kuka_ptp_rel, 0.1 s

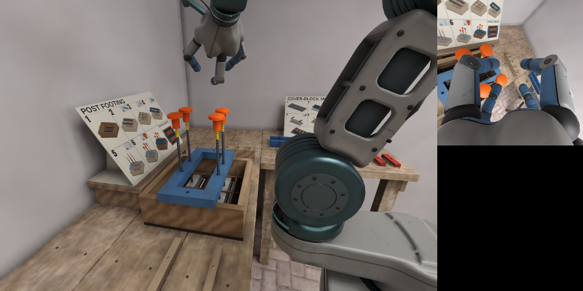R joints -9 -1 -30 112 67 39 81, 501 -184 472, 51 -64 -57, -78 -62 -1, 64, tips 0 -41 157, 41 0 158, 0 42 157, -41 0 157. Torso joints 595. Base. Camera 235 330 470, 41 -83 -37, -90 -43 -3

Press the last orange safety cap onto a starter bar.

END
